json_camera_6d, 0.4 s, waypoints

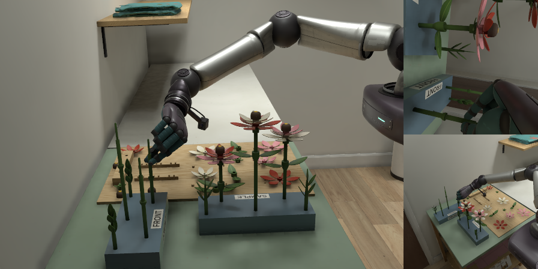R -110 54 1003, -65 72 -23, 51 19 -84, 0, tips 15 37 125, 16 54 126, 7 45 63, -10 42 56, -22 42 51. Base. Camera 532, -4 -94 -33
{"arm": {"position": [-0.110, 0.054, 1.003], "rotation": [0.565, 0.663, 0.491, 0.507, 0.192, -0.841], "gripper": 0.000, "thumb": [0.015, 0.037, 0.125], "index": [0.016, 0.054, 0.126], "middle": [0.007, 0.045, 0.063], "ring": [-0.010, 0.042, 0.056], "little": [-0.022, 0.042, 0.051]}, "base": [0.000, 0.000, 0.000]}

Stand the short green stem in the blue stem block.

{"arm": {"position": [-0.110, 0.064, 1.007], "rotation": [0.564, 0.663, 0.492, 0.507, 0.192, -0.840], "gripper": 0.000, "thumb": [0.016, 0.050, 0.120], "index": [0.018, 0.041, 0.121], "middle": [0.007, 0.045, 0.063], "ring": [-0.010, 0.042, 0.057], "little": [-0.021, 0.041, 0.051]}, "base": [0.000, 0.000, 0.000]}
